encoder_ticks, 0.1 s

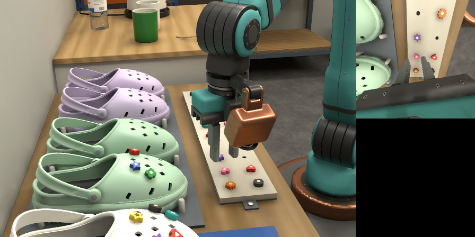R joints -62 2 108 -1 69 -61, 343 529 53, 2 -1 -100, -83 -55 -1, 27. Camera 264 1239 446, 20 -89 -41, -98 -21 -3
1338,2071,3280,2032,2836,1356,27

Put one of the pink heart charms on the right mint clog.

1343,2071,3294,2047,2822,1279,27
